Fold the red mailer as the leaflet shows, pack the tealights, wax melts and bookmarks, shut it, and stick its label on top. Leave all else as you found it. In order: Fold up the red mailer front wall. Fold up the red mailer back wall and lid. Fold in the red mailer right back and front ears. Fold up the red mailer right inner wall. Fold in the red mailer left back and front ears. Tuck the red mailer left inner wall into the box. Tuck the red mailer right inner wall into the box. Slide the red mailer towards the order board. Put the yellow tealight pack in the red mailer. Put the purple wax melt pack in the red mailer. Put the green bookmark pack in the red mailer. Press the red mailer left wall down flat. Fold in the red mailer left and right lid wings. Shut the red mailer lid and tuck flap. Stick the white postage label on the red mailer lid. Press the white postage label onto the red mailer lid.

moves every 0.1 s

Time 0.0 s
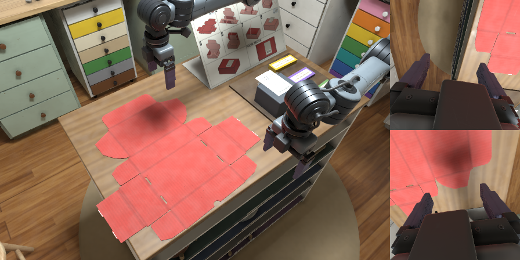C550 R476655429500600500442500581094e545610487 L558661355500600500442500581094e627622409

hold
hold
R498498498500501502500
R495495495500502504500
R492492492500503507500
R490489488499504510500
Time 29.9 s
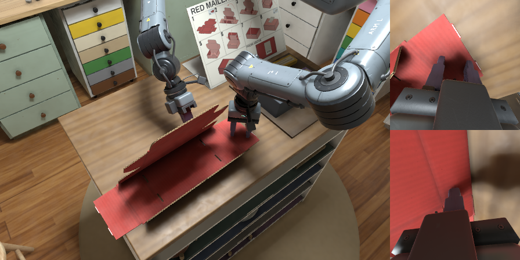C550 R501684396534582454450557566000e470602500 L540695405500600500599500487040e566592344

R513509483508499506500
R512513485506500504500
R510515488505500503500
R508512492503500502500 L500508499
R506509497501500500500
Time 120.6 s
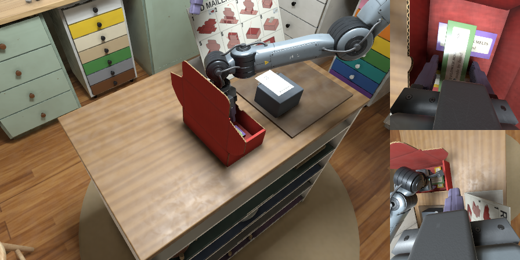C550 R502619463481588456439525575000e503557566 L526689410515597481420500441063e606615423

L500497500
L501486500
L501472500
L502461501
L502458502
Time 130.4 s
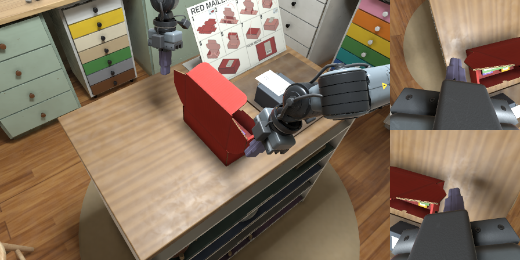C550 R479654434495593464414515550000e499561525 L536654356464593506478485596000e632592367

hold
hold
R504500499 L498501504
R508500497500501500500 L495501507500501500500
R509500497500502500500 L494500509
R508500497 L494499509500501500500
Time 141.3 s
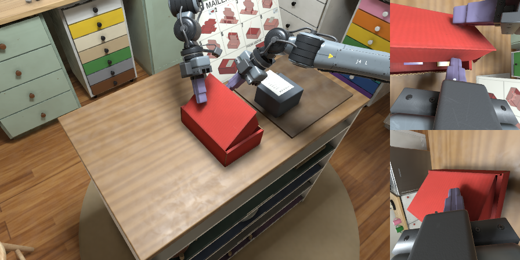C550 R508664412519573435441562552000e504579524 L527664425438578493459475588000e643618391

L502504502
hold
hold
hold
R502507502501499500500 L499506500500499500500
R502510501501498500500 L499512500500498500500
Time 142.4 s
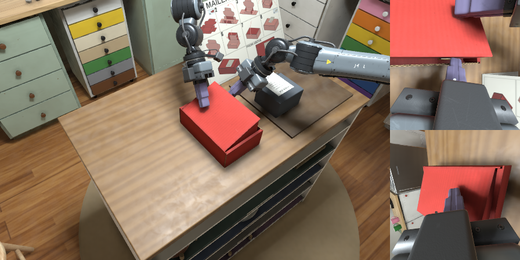C550 R510669412521573435440562551000e506582523 L530674427438578493458475587000e645618391

R503512502 L514484487502499495500
R502512502 L507490472501499494500e506500500
R502512503 L497503465501499495500e496499499
R501509502 L495513476501499497500
R500507501 L498517493
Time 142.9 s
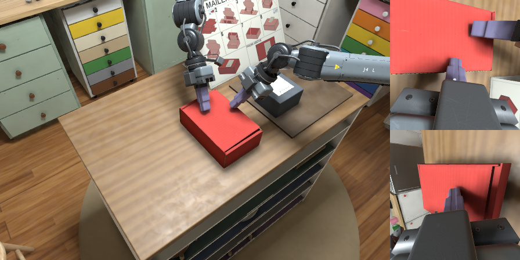C550 R511674412521573435440562551000e507584522 L532672415444583494454476586000e647619391

L501512500
R500503501
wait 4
L501501501
hold
hold
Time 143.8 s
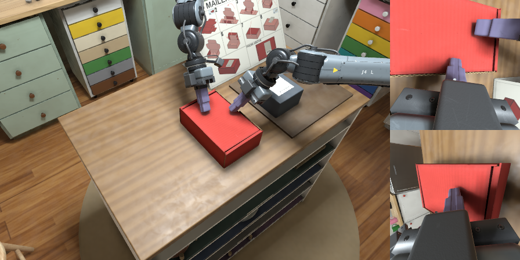C550 R511675412521573435440562551000e507585522 L532675415444583494454476586000e647619391

R500485502500497503500e494488503 L500481499502500498500
R501469503498492507540e488477508 L499463494504500497500
R504462505494480516540 L494465482508501496500
R514469512492468525540 L495480472512502493500
R522479518491463528540 L495488469514502491500
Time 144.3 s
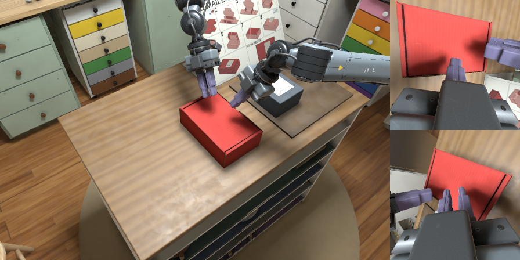C550 R515660417522574436412543519023e502574527 L531663406451587506454468583000e640619394

R526489523491463528532 L494491469515502490500e463479481
R528494527490463527500 L494491469515502490500e466468469
R529495527489462527500 L495490467515501490500e469462467
R529495527489462526500 L495491468515501490500e469460470
R529495527489462526500 L495491471514502491500e470459475
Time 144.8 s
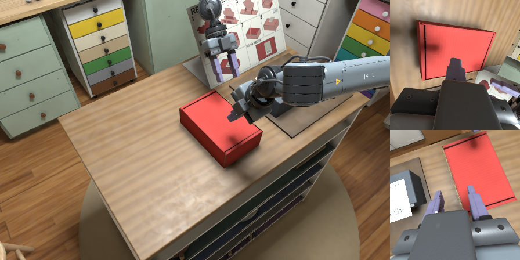C550 R530657431528575440414491449048e499564535 L528658389468589533449455573000e623603380

R528495527488462526500 L497493481508501495500e481473486
R529495527487462525500
R530496528486462524500e500494515
R529496527486462525500e501499517
R528501526485463525500e503507518
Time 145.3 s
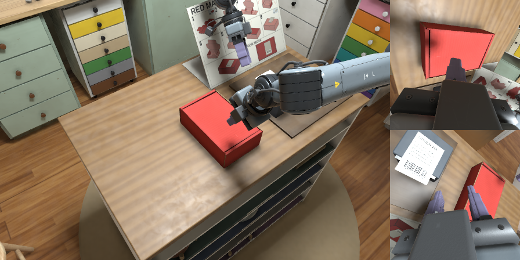C550 R546654446534575443482446418048e498559542 L527657386471588537448453572000e618596377

R527508525484462524500e504513519
R525517523484462524500e504515513
R522524520485465523500e506521509
R520528519490478513500e507523509
R518527517497492503500e507521506
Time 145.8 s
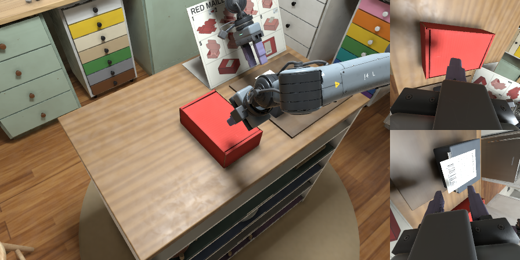C550 R559666458539574446545433441048e501568549 L528657386471588537448453572000e618596377

R510516510 L500500500
R503505503
hold
R500500500
R501501499
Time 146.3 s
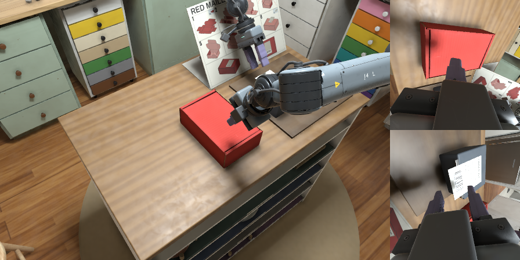C550 R561668460540574446545433441048e502572550 L528657386471588537448453572000e618596377

R504505496
R507510492
R509509490
R509505491
R507503491500501500500
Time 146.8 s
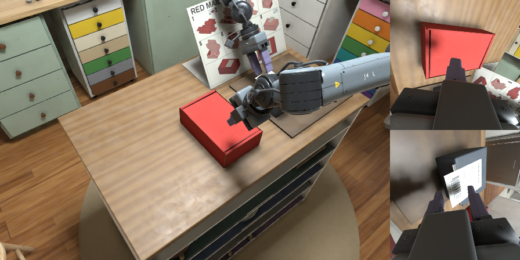C550 R564672455540574446544433441048e503576545 L528657386471588537448453572000e618596377

R506501492
R504500495
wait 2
R500500501500500500460
R500500500500500500460
R500500500500500500460
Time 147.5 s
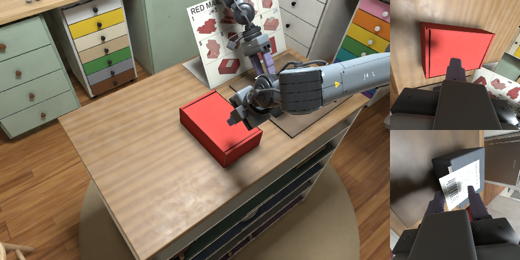C550 R566672453539574446544433440048e503577543 L527657386471588537448453572000e618596377

hold
hold
R500500500500500500464
hold
R504499494
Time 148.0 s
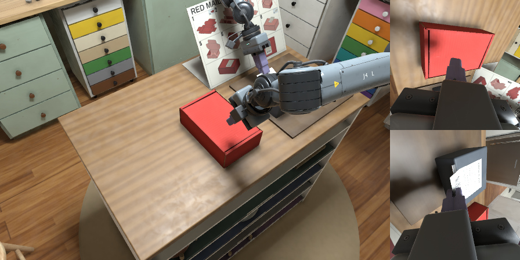C550 R565671454539575446544433440003e503576544 L527657386471588537448453572000e618596377

hold
hold
R502504498
R501499499
R500492500
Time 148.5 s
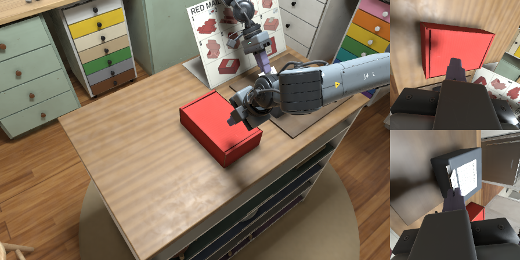C550 R566669453540573445544432441001e503576544 L528657386471588537448453572000e618596377

R499482501
R498469502e493479504
R500459498e492474503
R501456494500501500500
R494466489499508500500
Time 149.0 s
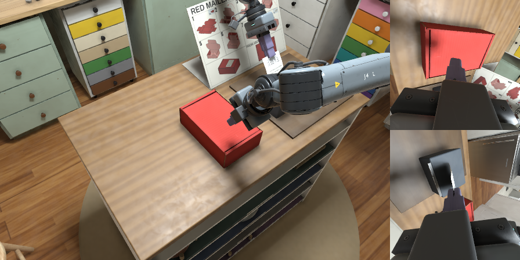C550 R565650452538574444543433440000e500566546 L527657386471588537448453572000e618596377

R488480484498515500500
R485492482497518500500
R483499482497518500500
R482501482497518501500
R482501482496519501500e502511495
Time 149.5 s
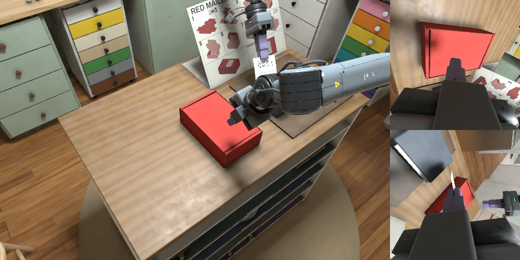C550 R556647442516571431521430432000e501569547 L528657386471588537448453572000e618596377

R482501482496519501500e502512494
R482501483497518500500
R482500483497518501500
R482500484497519501500
R482501484496519501500
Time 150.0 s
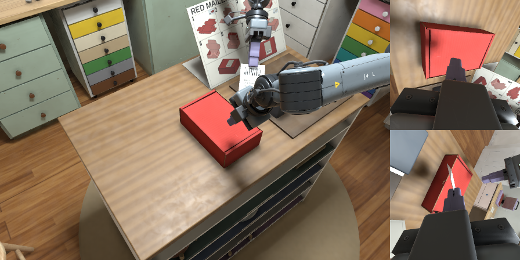C550 R546648433490567426498426433000e503576543 L528657386471588537448453572000e618596377

R482501484496519501500
R482502484497519501500e505514482
R482502484497518500500e506513478
R482504485497518500500
R482505486497519501500
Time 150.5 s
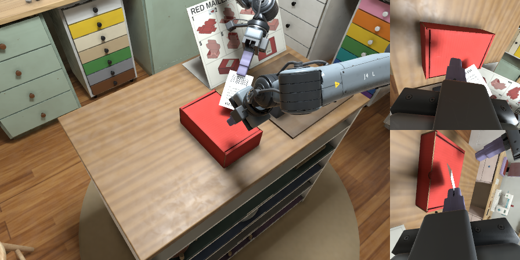C550 R537649425467563430478422441000e506584533 L527657386471588537448453572000e618596377

R483505485496519501500
R483505485496518501500
R482506486497518501500
R482506486497519501500
R483505486497519501500
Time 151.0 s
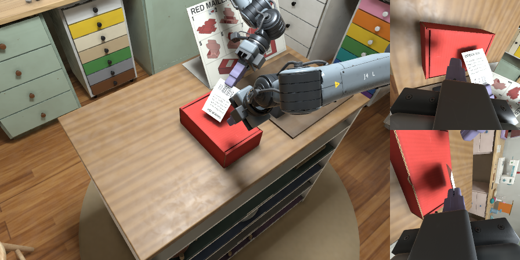C550 R526653417440557444459418459000e511590518 L528657386471588537448453572000e618596377

R485505487497517501500
R491503492498511500500
hold
R499500501
hold
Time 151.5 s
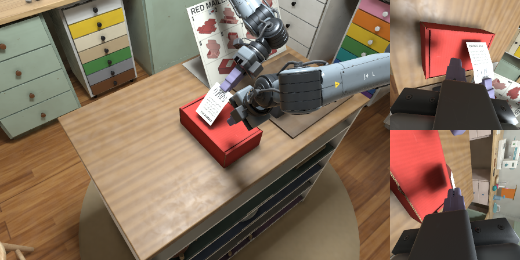C550 R523654414433556451455417467000e515593511 L527657386471588537448453572000e618596377

R499502499
R498510499
R498518499
R501519501
R506516504 L498501502
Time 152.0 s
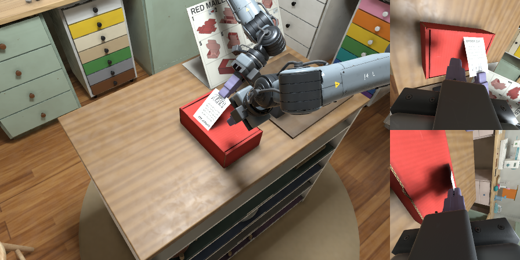C550 R523661414433556451455417467000e517595510 L527657386471588537448453572000e618596377

R508515506 L487508512e490494501
R508515506 L476516523e481490505
R506515505 L471520527e475494513
R506516505 L472522528
R506517505 L476525528
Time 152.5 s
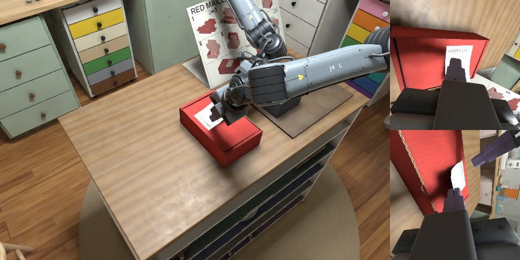C550 R527669417433556451455417467000e519596508 L515667399471588537448453572000e607594382

R505516503500500500512 L479526526
R503510501 L488524515
L496519504
L500511499
hold
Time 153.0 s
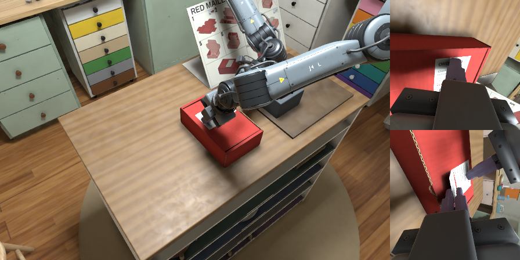C550 R528673417433556451455417467012e521598507 L510676404471588537448453572000e600594390

L501503500500500500500
R502499501
R509497506
R515493513 L501502501
R512483523 L506496505
